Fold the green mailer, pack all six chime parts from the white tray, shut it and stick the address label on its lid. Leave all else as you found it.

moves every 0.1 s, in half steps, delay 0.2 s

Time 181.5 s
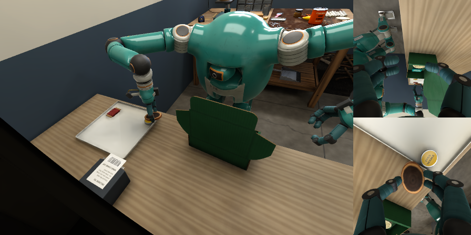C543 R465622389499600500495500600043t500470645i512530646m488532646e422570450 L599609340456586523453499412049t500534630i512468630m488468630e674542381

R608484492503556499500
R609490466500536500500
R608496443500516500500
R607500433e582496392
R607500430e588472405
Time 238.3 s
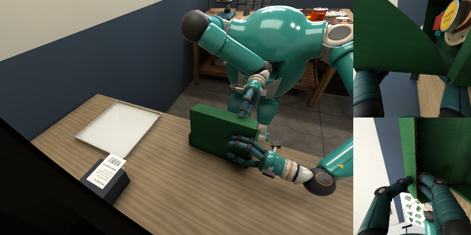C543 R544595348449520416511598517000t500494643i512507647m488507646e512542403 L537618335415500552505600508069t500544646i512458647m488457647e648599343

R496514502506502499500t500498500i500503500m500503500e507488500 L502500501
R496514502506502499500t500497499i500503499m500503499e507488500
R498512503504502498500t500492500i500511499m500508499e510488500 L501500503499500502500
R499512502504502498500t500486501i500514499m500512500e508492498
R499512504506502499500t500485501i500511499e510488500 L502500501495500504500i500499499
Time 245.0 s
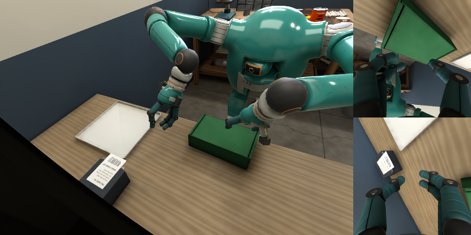C543 R472606354449582474569557544029t500476646i512523647m488523647e476543439 L545605348494589546400492502059t500545646i512458647m488480647e622565342

R427508447486524517500 L464492499451552507500m500505500
R474502477 L466492500451550507500m500505500
R499500494 L477494501468536504500m500505500
R504498498498500503500 L490496500486514503500m500506500
R502500497 Lm500506500
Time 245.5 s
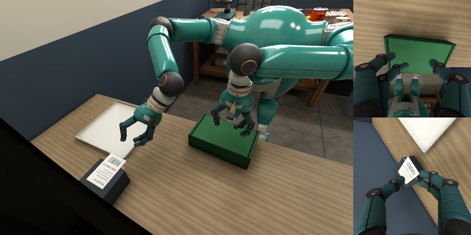C543 R452607342434572478568570523029t500476646i512523647m488523647e481549427 L535603347500600503413499550056t500545646i512458647m488487647e610555349

Lm500506500
Lm500503500
Lt500488499i500509499m500507496
Lt500499500i500501500m500501500
Lt500495500i500505500m500502500
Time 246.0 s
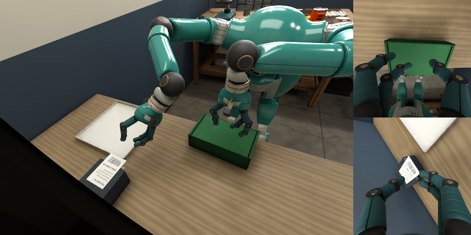C543 R452607341433570478567571522029t500476646i512523647m488523647e481549426 L535603347500600500415500552052t500545646i512458647m488494647e610554349

Lt500495500i500505500
Lt500495500i500505500
Lt500495500i500505500
Lt500495500i500505500
Lt500495500i500505500
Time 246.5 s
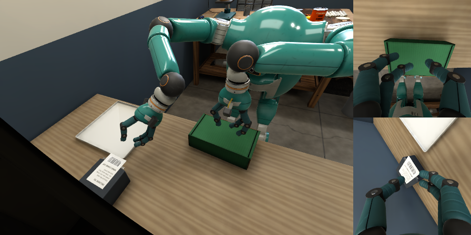C543 R452607341433570477567571522029t500476646i512523647m488523647e481549426 L535603347500600500415500552038t500536646i512466646m488496646e610554349

Lt500495500i500505500
Lt500495500i500505500
Lt500495500i500505500
Lt500495500i500505500
Lt500495500i500505500
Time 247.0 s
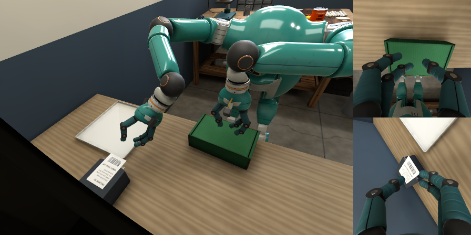C543 R452607341433570477567571522029t500476646i512523647m488523647e481549426 L535603347500600500415500552028t500529646i512472647m488496646e610554349

Lt500495500i500505500
Lt500495500i500505500
Lt500495500i500505500
Lt500495500i500505500
Lt500495500i500505500
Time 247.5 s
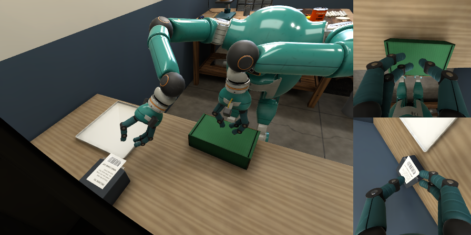C543 R452607341433570477567571522029t500476646i512523647m488523647e481549426 L535603347500600500415500552017t500522646i512479647m488496646e610554349

Lt500495500i500505500
Lt500495500i500505500
Lt500495500i500505500
Lt500495500i500505500
Lt500495500i500505500
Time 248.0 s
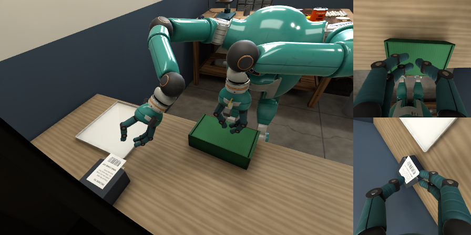C543 R452607341433570477567571522029t500476646i512523647m488523647e481549426 L535603347500600500415500552007t500515646i512486647m488496646e610554349

R498508499499500502500 Lt500495500i500505500
R487538494496500512500 Lt500495500i500505500
R475570490492500521500 Lt500495500i500505500
R471582489493500524500 Lt500488494i500510496m500509496
R474574489491500523500 Lt500477485i500518490m500518490
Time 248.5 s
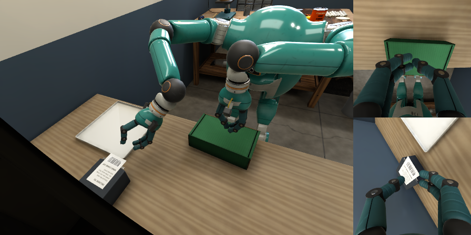C543 R450613340429566476562575521029t500476646i512523647m488523647e481551425 L535603347500600500415500552000t500508646i512493647m488496646e610554349

R486542493495500514500 Lt500474483i500520488m500521488
R496512499 Lt500478486i500517491m500518490
Lt500485491i500511494m500513493
Lt500492495i500506497m500507496
R497502498 Lt500498499i500501500m500502499
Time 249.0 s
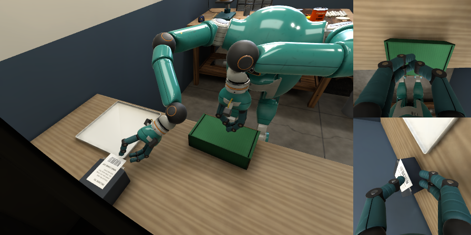C543 R445625339421555474552584518029t500476646i512523647m488523647e483561421 L535603347500600500415500552000t500501642i512498644m488499645e610554349

R480504494497502501500 Lt500503501i500497501m500498501
R465504490
R459502489 Lt500502500
R462500488
R479500492 Lm500499500
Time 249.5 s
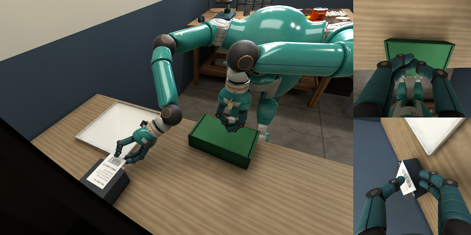C543 R440625337420554474552584516029t500476646i512523647m488523647e483563421 L535603347500600500415500552000t500504644i512496645m488497646e610554349

R494500498
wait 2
Rt500506500i500495500m500495500
hold
Rt500506500i500495500m500495500 Li500501500
Rt500506500i500494500m500495500
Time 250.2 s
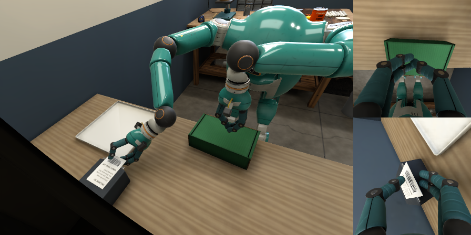C543 R436626336420554474552584516028t500477646i512522647m488522647e483564420 L535603347500600500415500552000t500505643i512495645m488497646e610554349

Rt500506500i500494500m500495500
Rt500506500i500494500m500495500
Rt500506500i500494500m500495500
Rt500506500i500494500m500495500
Rt500506500i500494500m500495500
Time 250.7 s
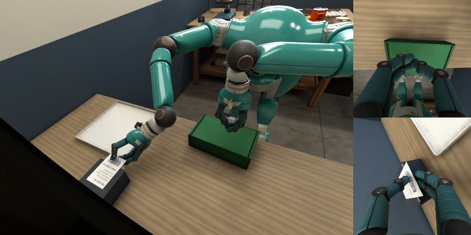C543 R436626336420554474552584516010t500486646i512514647m488514647e483564420 L535603347500600500415500552000t500505643i512496646m488497646e610554349

Rt500501500i500494500m500495500
R500498500m500495500
R502486501t500503499i500498499m500499500e499484504
R502470504t500517492i500490494m500491495e498472506
R504460508t500528484i500481489m500482490e494472513
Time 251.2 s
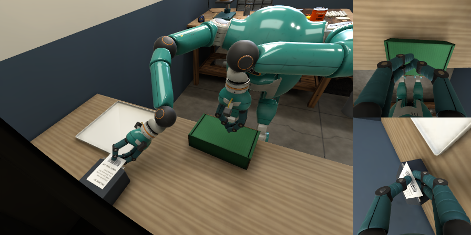C543 R436625336420554474552584516001t500490646i512507648m488508647e483564420 L535603347500600500415500552000t500505643i512496646m488497646e610554349

R506456512t500531478i500476485m500475485
R510452517t500529480i500475486m500476487
R516452523
R531460536501500503500
R548474550501502503500
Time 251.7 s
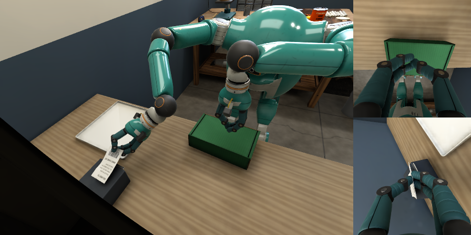C543 R438613339420554474552584516000t500495644i512505646m488507646e480554425 L535603347500600500415500552000t500505643i512496646m488497646e610554349

R566486563499502504500e487470532
R576496570499502504500e491474528
R580502575499504504500
R580502577499504504500 Lm500500501
R581502576500504507500
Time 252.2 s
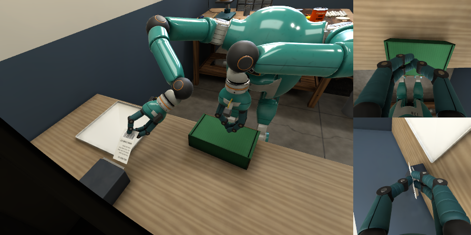C543 R453608353418552474549586515000t500495644i512505646m488507646e477548433 L535603347500600500415500552000t500505643i512496646m488497646e610554349

R582500574e506492495
R585502566499504504500e515492479
R589504554498504506500e531488456
R597510536500504507500e555476428
R603512520501504506500e582468411
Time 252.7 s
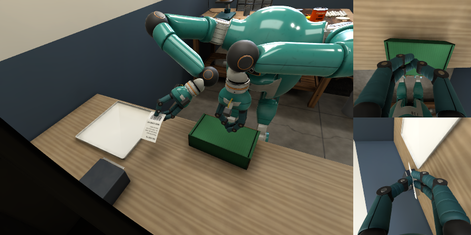C543 R478608375415547475545588512000t500495644i512505646m488507646e479545431 L535603347500600500415500552000t500505643i512496645m488497646e610554349

R609512508499504504500e603470404
R611512501498504506500e621472406
R608512495499504504500e632476419
R605510485499502504500e637474436 Lt500499500
R603508471501502503500e642476453
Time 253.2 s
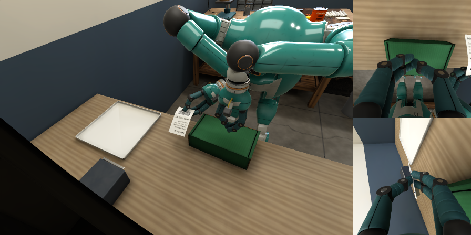C543 R504611378413542476541591510000t500495644i512505646m488507646e501538411 L535603347500600500415500552000t500505643i512496645m488497646e610554349

R601508460t500527481i500475485m500476486e625488467 Lm500500499
R599506452e612498478
R590504455e597504487
R551502475e552504495
R516500491
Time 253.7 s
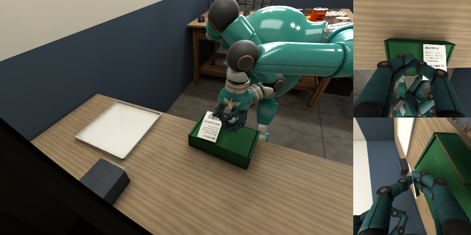C543 R533613370411540477539592510000t500495644i512505646m488507646e537534399 L535603347500600500415500552000t500505644i512496646m488497646e610554349

hold
hold
R504500498502498504500 L495508504
R508500496505498511500 L490516510
R508502496506498512500 L489520512
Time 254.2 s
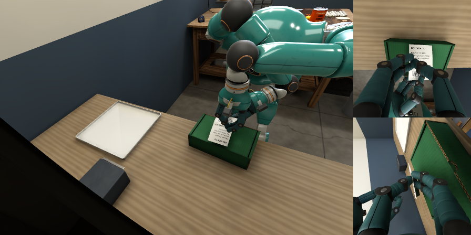C543 R539613366411541477539591510000t500495644i512505646m488507646e543535398 L535603347500600500415500552000t500505644i512496646m488497646e610554349

R507502497509498508500 L488520511
R504502498509498504500 L488520511
R502502497510498500500t500527482 L488518511
R502504497511498495500 L488518511
R501504498510500492500 L489516509501500498500
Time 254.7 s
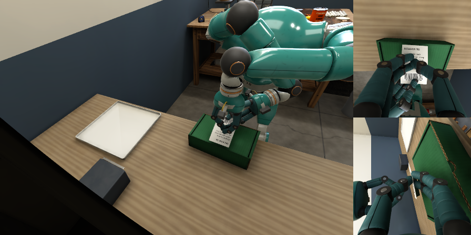C543 R541613365409535478532593517000t500495644i512505646m488507646e548537397 L532608350500600500415500552000t500505644i512496646m488497646e607557350

R500502500508500496500 L494510505
hold
R500500500500500500500 L500500500
hold
Lt500501500
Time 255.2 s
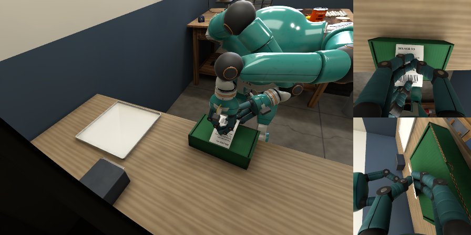C543 R542614365410540480535590525000t500495644i512505646m488507646e546537397 L530611352501600500415500552000t500505644i512496646m488497646e604558352

R499498504 L500504500
R500496507 L501508498
R498496510 L503514499
R496500512 L502518501
R497508508 L501526503
R499512502 L501532503t500499500
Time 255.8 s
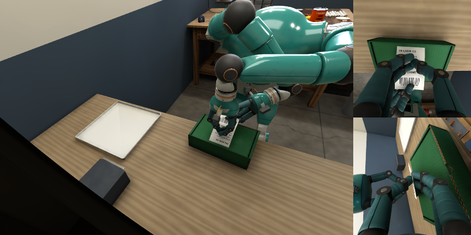C543 R541614367410540480535591524000t500495644i512505646m488507646e545536397 L530613352501600500415500552000t500505643i512496646m488497645e604559351

R501510498 L502534501
L500532500
L500530500
L500528500e503506499
L501518503m500499501
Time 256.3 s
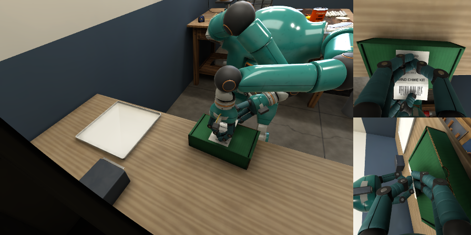C543 R541616367410540480535591524000t500495644i512505646m488507646e545538397 L530621352501600500415500552000t500505644i512496646m488497646e605564351

Rt500526483m500474485 L500516500t500489495i500509497m500508497
L500516500t500478487i500517491m500517491
Lt500473481i500522487m500522487
Rt500520488i500481489m500480489 Lt500475482i500521488
Rt500507497i500493497m500493497 Li500519489
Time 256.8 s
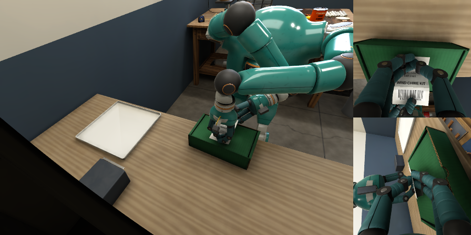C543 R541616367411540480535590525000t500495644i512505646m488508646e545538397 L530623352500600500415500552000t500502642i512498644m488499644e605564351

Rt500499500i500501500m500501500 Lt500479486i500517491m500518490
Rt500498500i500502500m500502500
Rt500497500i500503500m500503500
Rt500496500i500504500m500504500
Rt500487500i500512500m500512500
